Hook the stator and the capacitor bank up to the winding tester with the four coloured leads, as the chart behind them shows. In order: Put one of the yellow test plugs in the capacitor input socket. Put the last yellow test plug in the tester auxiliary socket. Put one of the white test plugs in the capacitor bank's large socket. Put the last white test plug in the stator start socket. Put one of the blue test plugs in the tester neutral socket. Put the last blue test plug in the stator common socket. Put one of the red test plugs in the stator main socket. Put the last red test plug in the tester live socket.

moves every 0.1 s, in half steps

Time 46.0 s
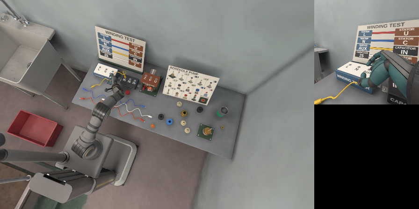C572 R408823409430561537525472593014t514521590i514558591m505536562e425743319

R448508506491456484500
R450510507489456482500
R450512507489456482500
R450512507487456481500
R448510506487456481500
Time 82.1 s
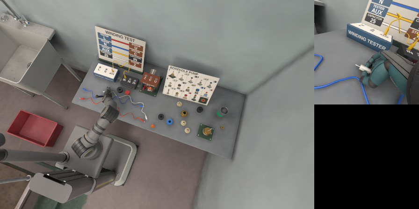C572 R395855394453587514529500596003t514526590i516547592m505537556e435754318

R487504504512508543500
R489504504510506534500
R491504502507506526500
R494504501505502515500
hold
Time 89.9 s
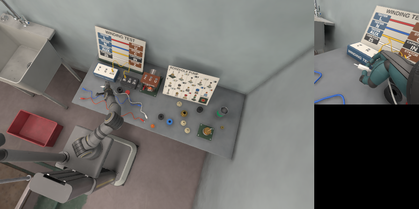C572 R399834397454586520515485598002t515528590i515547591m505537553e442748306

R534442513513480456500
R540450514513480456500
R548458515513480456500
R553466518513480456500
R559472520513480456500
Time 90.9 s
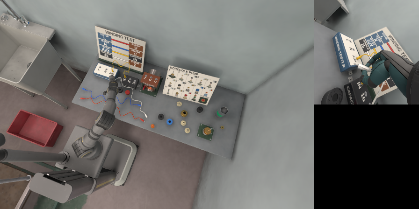C572 R422820405507595531472472592002t515528590i515547591m505537553e434736304

R569486521513482456500
R569488521513482456500
R567488521513482456500
R567490521513480456500
R567492521513480456500
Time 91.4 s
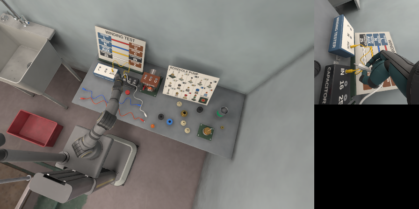C572 R437818410531585542451477584002t515528590i515547591m505537553e436738305

R567498521513480456500
R567502521513480456500
R566508519513480456500
R566510519513482456500e526540503
R566512519513482456500e526544503
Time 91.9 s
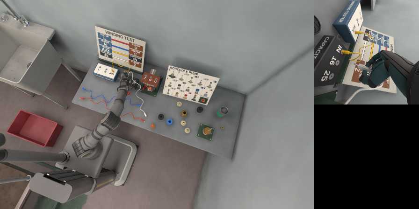C572 R451818414549568554434488574002t515528590i515547591m505537553e440744305

R558526517511484461500e523548507
R546548513510486469500e515552519
R529564510506490481500
R513566505
R504550501
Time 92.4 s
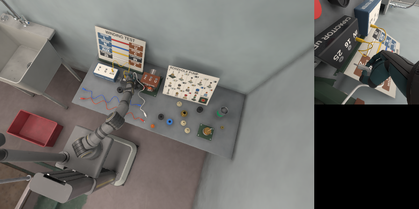C572 R460827417556554563426499567002t515528590i515547591m505537553e444754308

R500528500
hold
R500502500
hold
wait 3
R500504500504500501500
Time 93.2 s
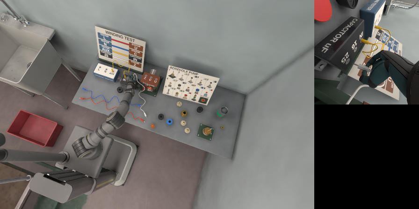C572 R460831417556554563426499567002t515528590i515547591m505537553e444756309

R500510500510500500500
R500518500512500500500
R502518498515500499500
R502512498
hold
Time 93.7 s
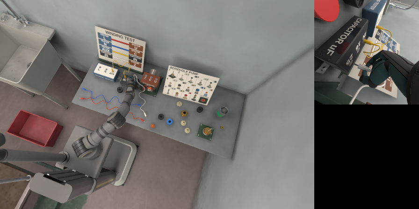C572 R460833417556549567426494567002t515528590i515547591m505537553e444759310

hold
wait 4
R500504500
R500510500
R500514500
R500512500
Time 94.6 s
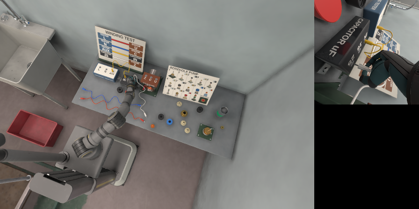C572 R460835417556548567426494567002t515528590i515547591m505537553e444760310

R500512498
R500510498
hold
hold
hold
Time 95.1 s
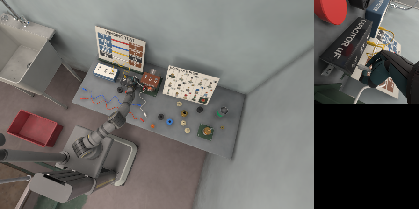C572 R460836417556548567426494567002t515528590i515548591m505537553e444762311

Rt501509496i502491495
Rt501511495i502490494
Rt501512494i502488493
Rt502513493i502487492
Rt502515492i501486491
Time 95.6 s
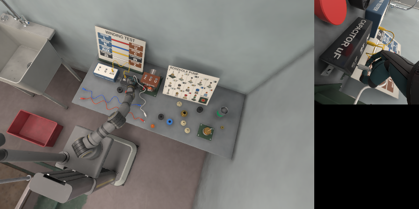C572 R460836417556549567426493567001t514528590i516547591m505537553e444762311

Ri502485491
Rt502513493i502487492
R500504500t501509496i501491495m500501498
R502510500t501507497i501493497m500501499
R502518498
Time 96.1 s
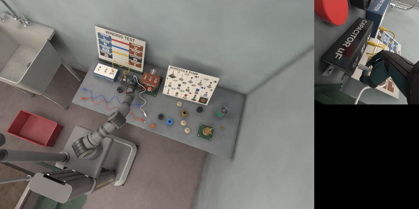C572 R460837417556549567426494567002t514528590i515547591m505538552e444762311

R502524498t502509497i502491496
R502526498t502510495i502490494
R502528498t502512494i502488493
R503526496t502513494i501487492
Rt503514493i501486491
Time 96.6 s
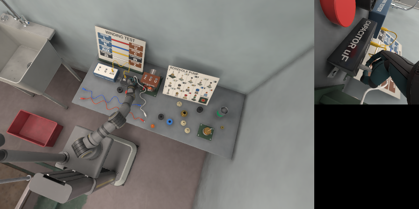C572 R461840417556548567426493567001t512529589i516548591m505538552e444765311

Rt504515493i502485491
hold
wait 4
R500506498
R498496500
R498494500
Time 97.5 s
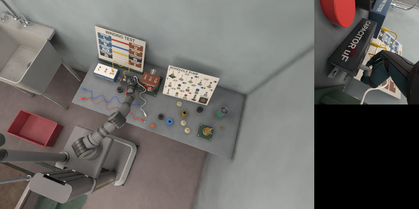C572 R461839417556549567426493567001t513529589i515548591m505538552e444764311

R498494500
hold
R500496500
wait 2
Rt502511494i502489493
Rt502512494i503488493
Rt502514493i502486492
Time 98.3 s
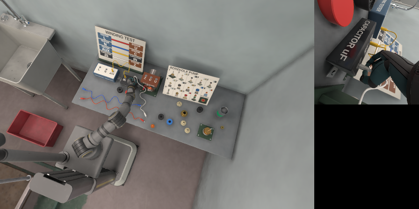C572 R461839417556549567426494567001t514529590i516547592m505538552e444764311

Rt502512494i503488493
Rt502514493i503486492
Rt502515492i503485490
Rt501508496i502492495
R500500500t501500500i500499500
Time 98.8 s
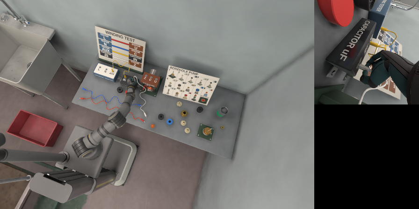C572 R460839417556548567426494567002t514528590i516548592m505538552e444764311

Rt500499500i499501500
Rt500499500i499501500
R495500495t500498499i500502499
R489496486t500497499i500503499
R479492473t500492500i499510499m500499504
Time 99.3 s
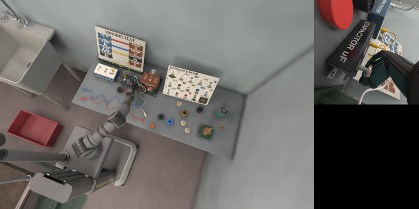C572 R459839416556548567426494567008t514524589i515551591m505538552e444763311

R471486462t500493501i499508500m500499505
R467484459t500497501m500498507
R471486462t501501501m500499506
R479490472m500500505
hold
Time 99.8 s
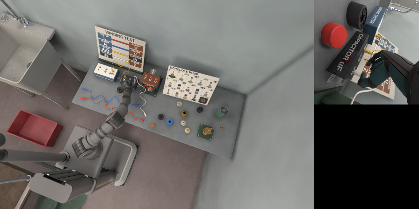C572 R454836409556548567426494567014t514521591i514558592m505537561e443755309

R495498493
R498500500
hold
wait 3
R490486500501504504500e499490496
R480474500500510508500e493478497
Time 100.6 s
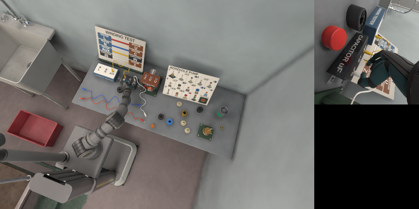C572 R453836409556549567426493567014t514521591i514558592m505537562e443754308

R473456493504518513500e480456496
R477448483503528515500e470440496
R492446468503536517500
R510452457501542516500
R526460448501544515500
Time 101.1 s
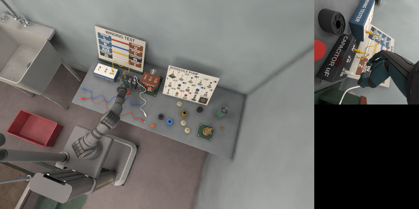C572 R450826404563554556442485580014t514521591i514558592m505537562e438743307

R533468445502546513500
R537472444502546511500
R539474444500548510500
R540476442500548510500
R540478442500548510500
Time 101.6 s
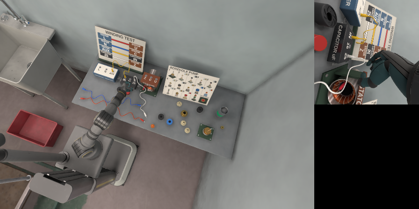C572 R457821392573559534472480594014t514521591i514558592m505537562e432733304

R538482440500546510500e479472484
R538484442500546510500e482476486
R538488440500546510500
R536492442498548510500
R536498442498548510500
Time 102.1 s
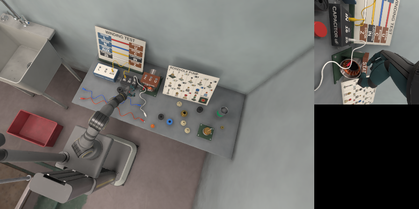C572 R465818379576565510506479598014t514521591i514558592m505537562e428728301

R533502443496548511500
R534508441496546511500
R531510443496546511500
R531512443496546511500
R529512443496546511500
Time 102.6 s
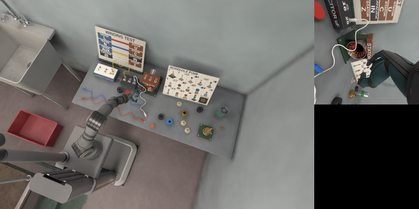C572 R471819366569570484539483591014t514521591i514558592m505537562e426726301

R529512443496546511500e508506500
R527512442496546511500
R527514442494546511500
R527516444494546511500
R527520444493546513500
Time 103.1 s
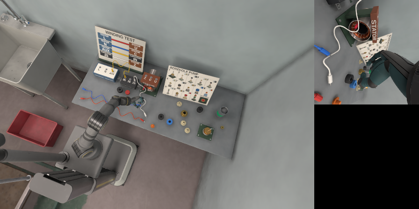C572 R477822353554575461567490574014t514521591i514558592m505537562e427728301

R527528444493546513500
R525546446493544513500
R522564451496542511500
R517578467497530507500
R510582481
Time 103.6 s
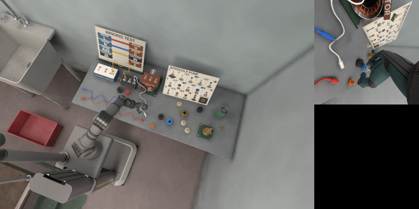C572 R481832342533577445587499550014t514521591i514558592m505537562e433734304

R503576493500506502500e528554524
R500562498
R500538498
hold
hold
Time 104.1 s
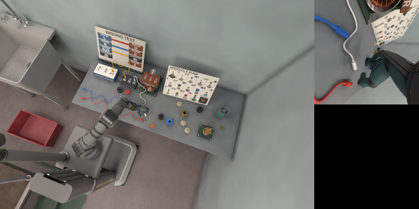C572 R481844341530577443588500547014t514521591i514558592m505537562e437742308

hold
R500500500
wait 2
R504514503500496500500
R507528503500492500500
R509544504500488500500
R509550504500488500500
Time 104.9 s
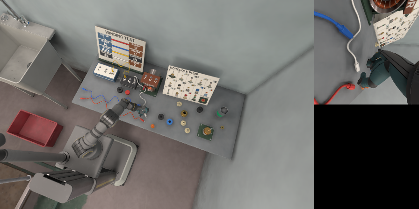C572 R482848342533577445586500551014t514521591i514558592m505537562e438745309

R508546502
R504538501
R502522500
hold
hold
